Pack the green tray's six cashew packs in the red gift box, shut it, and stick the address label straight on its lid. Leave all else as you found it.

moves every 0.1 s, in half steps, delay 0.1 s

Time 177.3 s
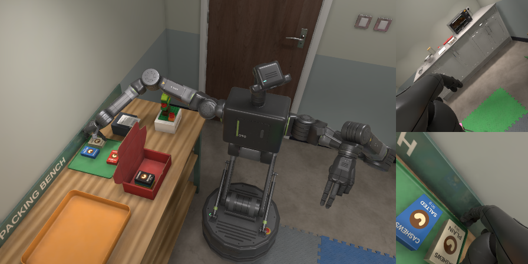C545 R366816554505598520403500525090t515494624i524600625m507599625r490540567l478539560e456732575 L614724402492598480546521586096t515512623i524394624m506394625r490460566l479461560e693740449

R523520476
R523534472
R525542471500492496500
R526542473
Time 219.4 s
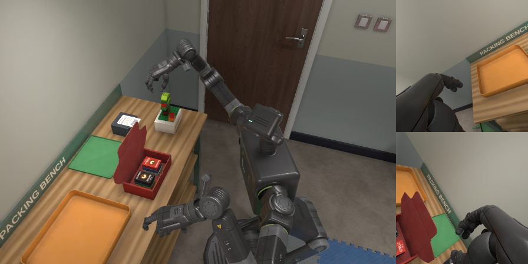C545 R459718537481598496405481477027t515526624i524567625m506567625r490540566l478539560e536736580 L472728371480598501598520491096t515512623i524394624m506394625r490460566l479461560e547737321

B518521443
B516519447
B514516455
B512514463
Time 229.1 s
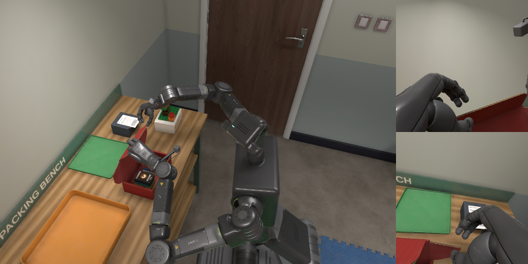C545 R439774541479593472421501562027t515526624i524567625m506567625r490540566l478539560e544752573 L438757484456559567565573479026t515473624i524432625m506432625r490460566l478461559e480778372

L498466484494490479500e483448511
L486464473492486473500
L472472459489484470500
L462486452488484468500
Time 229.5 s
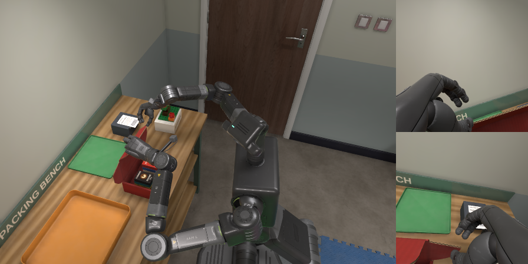C545 R439774541479593472421501562027t515526624i524567625m506567625r490540566l478539560e544752573 L436750480461569561578560481026t515473624i524432625m506432625r490460566l478461559e476767374

L454504447489484466500
L453518449489484466500
L452530454487484466500
L455540460488484468500
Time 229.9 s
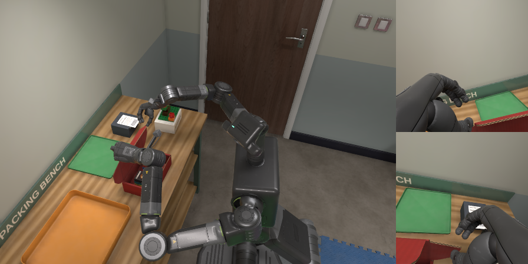C545 R439774541479593472421501562027t515526624i524567625m506567625r490540566l478539560e544752573 L424753468474583549593536488026t515473624i524432625m506432625r490460566l478461559e476758371

L457552465490484468500
L461558472490484468500
L470562484490486469500e492500546
L481560494489488472500
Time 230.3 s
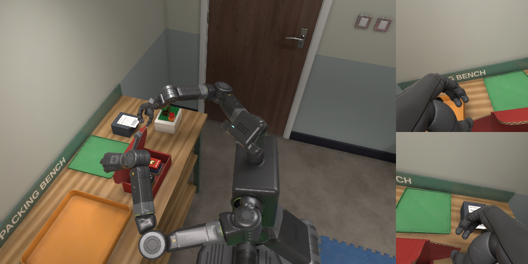C545 R439774541479593472421501562027t515526624i524567625m506567625r490540566l478539560e544752573 L416763463488590541599515496026t515473624i524432625m506432625r490460566l478461559e475759372

L494548502492492479500
L507534508495496487500
L514516510
L516502509500502500500
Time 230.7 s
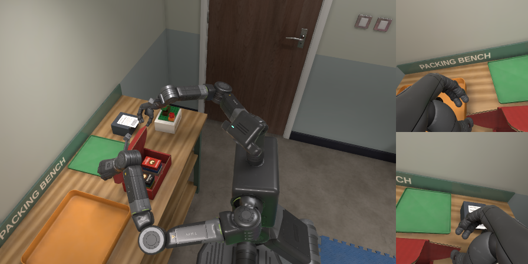C545 R439774541479593472421501562027t515526624i524567625m506567625r490540566l478539560e544752573 L413773462499593536600501503026t515473624i524432625m506432625r490460566l478461559e475759376

hold
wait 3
L514496503
hold
hold
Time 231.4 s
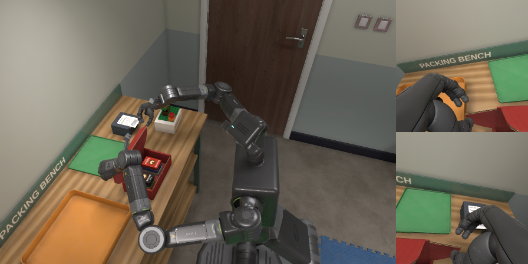C545 R439774541479593472421501562027t515526624i524567625m506567625r490540566l478539560e544752573 L413773462498593536600501503026t515473624i524432625m506432625r490460566l478461559e475759377

hold
R503516492501502502500 L518506513
R504532488 L520518520502502499500
R501542487 L519526523
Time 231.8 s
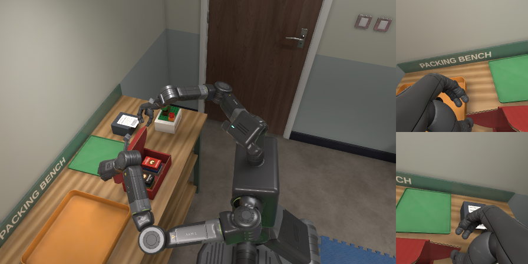C545 R439775541478593472422500562027t515526624i524567625m506567625r490540566l478539560e544753573 L413774462498593536600501503026t515473624i524432625m506432625r490460566l478461559e475759376

R499536487t500503500i500497500m500498500 L518526519t500498500i500503500m500503500
R500522489t500505500i500495500m500496500 L517526517t500496500i500505500m500505500
Rt500505500i500495500m500496500 L518522514t500496500i500505500m500505500
Rt500505500i500495500m500496500 L517510511t500496500i500506500m500505500
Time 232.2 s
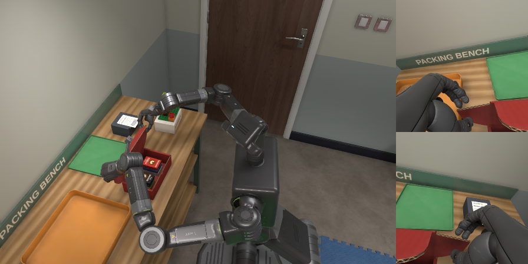C545 R438782539478593472422500563022t515528624i524565625m506566625r490540566l478539560e544755573 L414781465499593536600500504022t515472624i524435626m506435626r490460566l478461559e475763378

Rt500505500i500495500m500496500 Lt500496500i500506500m500505500
Rt500504500i500495500m500496500 Lt500496500i500506500m500505500
Rt500505500i500495500m500495500 Lt500496500i500506500m500506500
Rt500505500i500494500m500495500 L515494507501504502500t500496500i500506500m500506500
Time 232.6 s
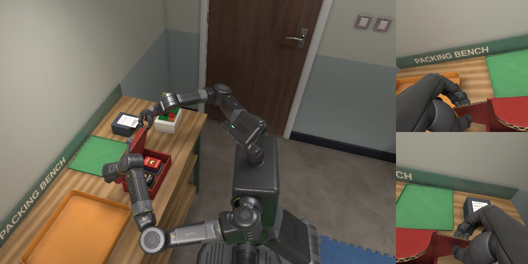C545 R438782538478593472422500563011t515534625i524559626m506561625r490540566l478539560e544755573 L414782466499593536600500504011t515467624i524442626m506441626r490460566l478461559e475764378

Rt500505500i500494500m500495500 Lt499496500i500506499m500501499
Rt500501500i500495500m500495500 Lt499496500m500499499
Rt500504498i499499499m500499499l501500499 Lt500499499i499502499m500503498
R503500497t501508497i499498498m500497498r500500498l501500498 Lt501495498i499502499m500507498r500500499l500500499
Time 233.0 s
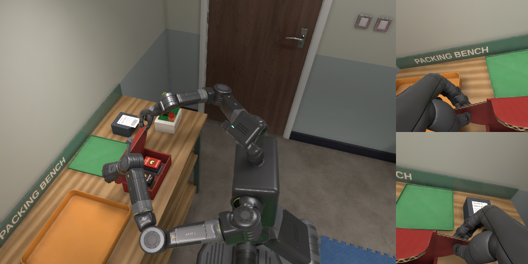C545 R438782538478593472422500563002t515537625i524552626m506557626r490540566l478539560e544755573 L414782466499593536600500504002t515463625i524449625m506443625r490460566l478461559e475764379

Rt501513495i499497498m499496497r500500497l501500497 Lt502492496i498504498m500509497r500500497l501500497
Rt501511496 Lt502490497i499505499
Rr500500497l500500497 Li499504499m499506498r500500497l501499497
Ri499496498m500494497r500500497 Lr500500497l501499497
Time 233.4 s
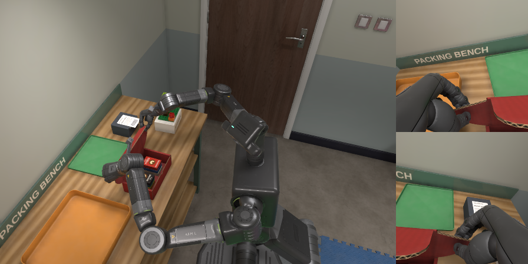C545 R438783538478593472422500562000t515539624i523552625m506557625r490540564l479539557e544755573 L414783466499593536600500504000t515462624i523450625m507446625r490460564l479461557e475764379

Rl500500498
R504498500r500500497l501501498 Lr500500497l500500498
R507496502 Lr500500497l500500498
Ri499497499r500500497l500501498
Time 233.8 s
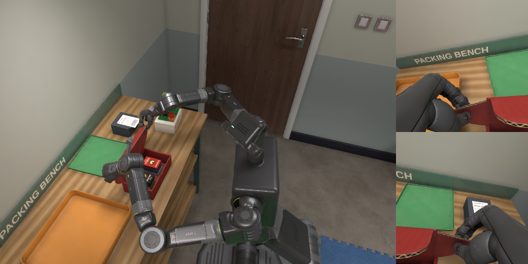C545 R438783538478593472422500562000t515539624i523551624m506556625r490540561l479540555e544755573 L414782466499593536600500504000t515463624i523450625m506446626r490460560l479460554e475764379

R507496502
Rr499501498l500500498 Lr500499498l500499499
hold
hold
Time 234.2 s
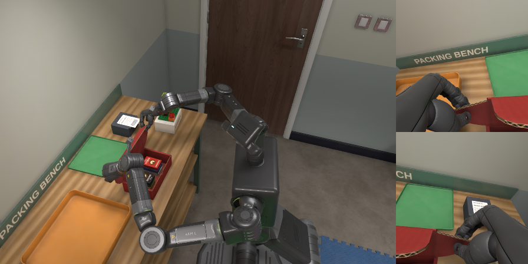C545 R439782539478593472422500562000t515539624i523552625m506556625r490541558l479541552e545755573 L414782466499593536600500504000t515463624i523450625m506446626r491459558l479460552e475764379

R506496500499508503500r500501499l500501499 L518496502501496502500r499499499l500499499
R510496498499516503500 L520496501503488501500
R514498497499524503500 L523498500503478501500
R515498494497530503500r500501499 L523498500504472500500t501490496r500498499
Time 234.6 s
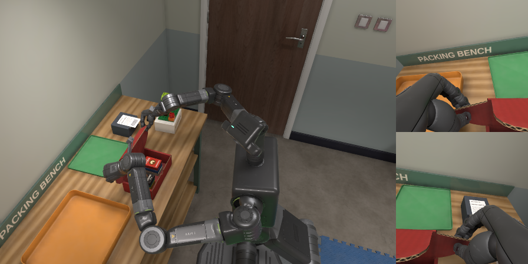C545 R439782538475593473426500567000t515539624i523551624m506556625r490542557l478541551e545755573 L415782466496593537599500511000t515463624i523450625m506446626r490458556l478459551e475764379

R516498492497534503500 L525498499504468500500
R518496491497534503500e440504472 L526498501505468502500
R519498488497534503500e440504472 L526498501503470503500
R520498484498532505500e442506473 L527500503505472502500t502489497i500501500
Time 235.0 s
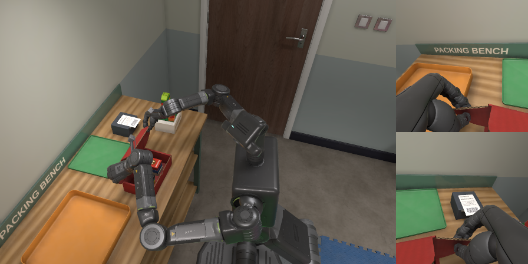C545 R442782537467592478444499583000t514539624i523550624m507557625r490542556l478541551e542756572 L417782465486592538594500534000t514463624i523451624m506445626r490457556l478459551e475766382

R521500477495526508500 L533502507510474503500
R524498467492518514500t504509498i500499500m499493497r500501500 L541500512514478508500t503491498e503512531
R521502454491508516500t502503500m500497499 L548500525516486509500t502497499i500501499m500504498e503516529
R517502442490502519500t502497501i500499500m500499500r500499500 L550500536519494510500t501503500i499501499m500501500e505520530
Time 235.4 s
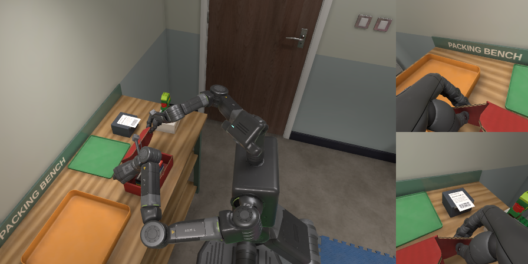C545 R446782533455587481459499591000t512542623i523552625m506559626r490543556l478541551e540756572 L423782467474587541586501551000t513460623i524448626m506444626r490457556l478459551e475768385

R511504440489498517500t501496501i499499499m500501500r500499500 L544506541518500508500t501505501i499502499m500499500
R508506448490498514500t501496500i500501499m500501499 L536506538514502510500i499501499m500498500
R506508466495500508500t501497500i500503500m500501499 L526508524508500505500t500504500i500499499m500498499
Rt502495500i500505500m500502499 Lt500505500i500497499m500497499
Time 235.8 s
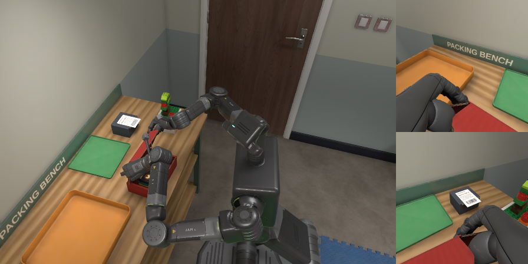C545 R447782525446581476460500592004t511539623i523552624m507562626r490542556l478541551e540759571 L429782472468581549585501553007t513464624i524446626m507439627r490457556l478459551e476772388

Rt503493500m500502499 Lt501508500i500492499m500498498r500501502l501502503
R495504482t504493500 Lt502508501i500493499m499499498r500503508l500502505
R497504486504500499500t504494500m500499500 Lt502507501i499494499m499501497r500502507l500501504
L506510510t502501501r500501510l500501506
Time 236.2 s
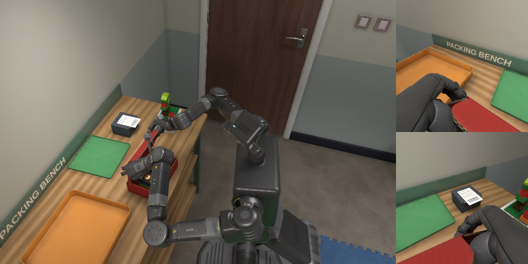C545 R447783523446580475459501591012t514533623i523556624m507564625r490542556l478541551e540759571 L430782473468581550585501553021t514471624i525437625m506433627r490459560l478461554e477772388

Lt501496500i499501500m500506498r500500505
Rt500498501 Lt501490498i499504500m500509498r500500501l501500502
R500502494t500499501 Lt501487496i499507499m500511496r500500497l501499498
Rt499500501 Lt500490497m500511496
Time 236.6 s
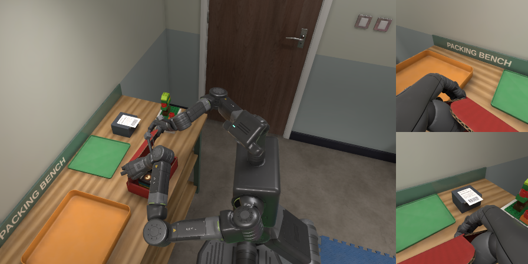C545 R447783523446580475459500591014t515530624i523556624m507562625r490542556l478541551e539759571 L430782473468581549585502553017t516467624i523437625m506432627r490460566l479461558e476771389

Rt499501500 Lr500500497l501500497
Rt499502500 Li500503499r500500497l500500498
L507510508504504499500r500500497l500500498
Rt500502500 L507510508m499508497r500500497l500500498
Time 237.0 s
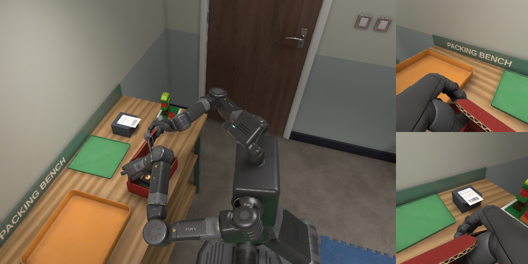C545 R447783522446580476459500591013t513531624i523556624m507562625r490542556l478541551e539759570 L430782473468581549585502553006t516459621i523441624m507435626r490460562l479460555e476771389

Lr500500497l500499498
Rt500501500 Lm499507498r500499497l500499498
Lt499509503i500496502m500502500r499498506l500501506
Li501496502r500499509
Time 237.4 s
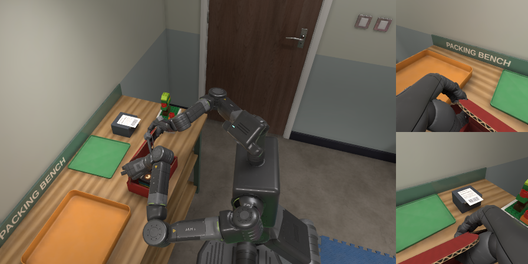C545 R447783522446581476459500591012t513533624i523556624m507562625r490542556l478541551e539759570 L430782473468581549585502553005t516459621i523441624m506437626r490460558l479459553e476772389

Lr499498508
Rt500501499 Lm500504498r500499506
Lm500506498r500499504
Li500501499m500507497
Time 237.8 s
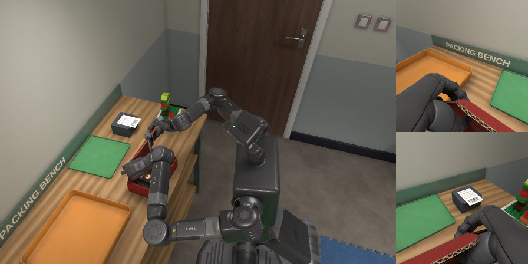C545 R447783523446581476459500591011t513533624i523556624m507562625r490542556l478541551e538759570 L430782474468581549585502553017t515467624i524438626m507433627r489459567l478461559e476771389

Lm499508497r501500502
R503500497 Lm499509497
Rt501499500i500504500m500502500r500500501l500499501 Lt500503500i500497500m499507497
R506500504501496497500t502493501i501510501m500505500r500498503l501498503 L503510497499506496500t500506500i500494500m499504497
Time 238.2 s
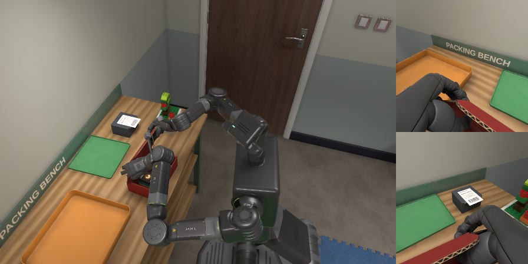C545 R447783523446581476459500591012t513533623i523557624m507562625r490542556l478541551e538759570 L430782474468581549585502553017t515468624i524438625m507434626r490460569l479461559e476772389

R511498513504492494500t502492501r500499506l500498505 L499510487498510494500r500500499
R514498520503490492500t502492501i501507501r500499504 L497508480495512493500
R514496520503488492500r500500504 L496506478495514493500m499503498
R512496519505488490500t500499500r500500503l501500502 L494502479493514494500m499502498r500500499
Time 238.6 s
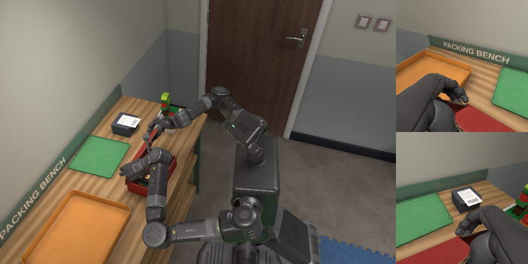C545 R449783526450583475454499589027t515525624i524566625m507567625r490540561l478539556e542758572 L429783472473583548588501547025t515473624i524433625m506435625r491460568l479461559e476771386

R511496517505486490500t500502500 L493502481492516495500r499499499
R508498514505486492500r500500502l501500502 L490502485492516495500m500501499r499499499
R506498515505486492500r500500502l500500502 L491502488492516495500r499499499
R506498515507486491500 L491502488492516495500m500501500
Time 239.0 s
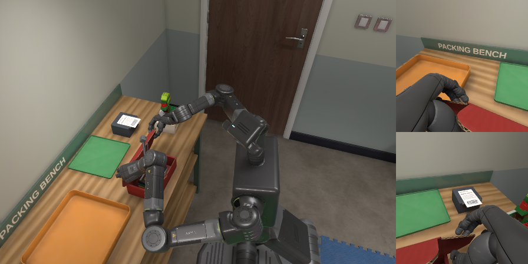C545 R450783530460588474444500583026t515526624i524567625m507567625r490540565l479539558e548756574 L426783468481587545593501537025t515474624i524433625m506434624r490460566l479461559e476769381

R508498514507486491500 L493500488492516497500
R508498514507486491500m499500500l500500501 L494498490492516497500
R507496512505486492500 L495496491490516497500m500499501
R508498514506488493500 L495498491490514497500m500498501r501500500
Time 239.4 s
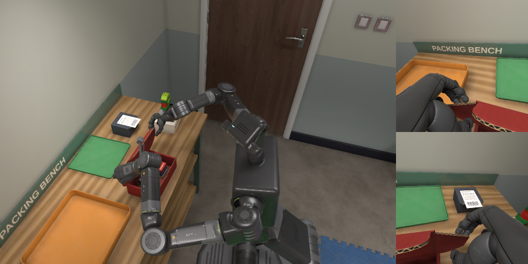C545 R451782533468591474437499578026t516526624i524567625m506568625r490540566l479539559e550755575 L425783466487590542596501528025t515474624i524433625m506435624r490460566l478461559e476768379

R507498512506488493500 L495500491492512497500
R505498507 L498500494
hold
L506500498500502500500
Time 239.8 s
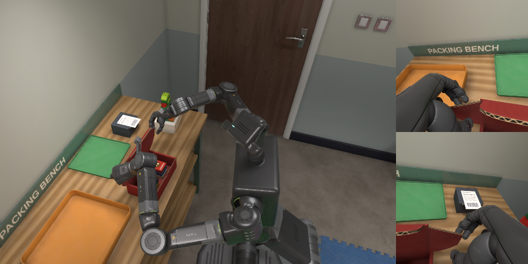C545 R452782536473593475432500573026t516526624i524567625m506567625r490540566l479539560e552754576 L423783465491592539598500521026t515474624i524433625m506433625r490460566l479461559e476766378

R503500497
L504500500500500500500
hold
hold
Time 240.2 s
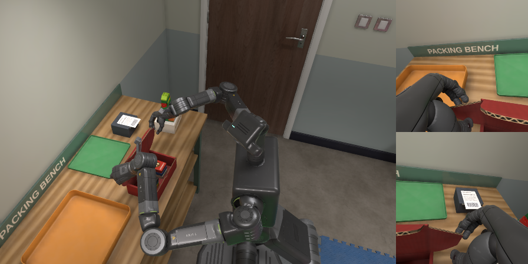C545 R452782536473593475432500573026t516526624i524567625m506567625r490540566l479539560e552754576 L423783465491592538598500521026t515474624i524433625m506433625r490460566l479461559e476766378

hold
hold
L506502498e496496519
hold
hold
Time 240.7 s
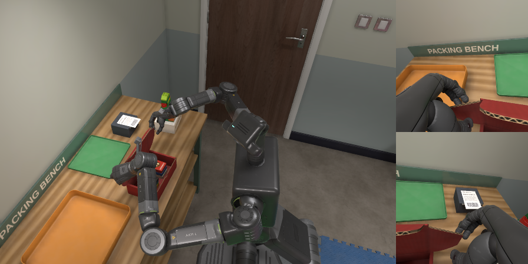C545 R452782536473593475432500573026t516526624i524567625m506567625r490540566l479539560e552754576 L423783465491592538598501521026t515474624i524433625m506433625r490460566l479461559e476766378

hold
hold
R495500493 L504500494500498500500
R488500490500504500500 L503500490500494500500t500498500i500501500m500502500
R488500490498506501500 L502498489499492498500t500496500i500503500m500504500
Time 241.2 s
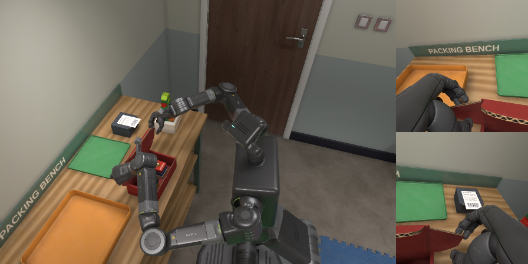C545 R451782535473593475432500573026t516526624i524567625m506567625r490540566l479539560e551755575 L423783464491592538598501522026t515474624i524433625m506433625r490460566l479461559e475765377

R491498493t499503500i500498500m500497500 L502498489499494498500t500496500
R493498494t499505500i500495500m500495500 L503498492500496500500t500496500i500503500m500504500
R496500495 L505500496500498500500t500496500i500504500m500504500
R499500496t500505500i500495500m500495500 Lm500504500
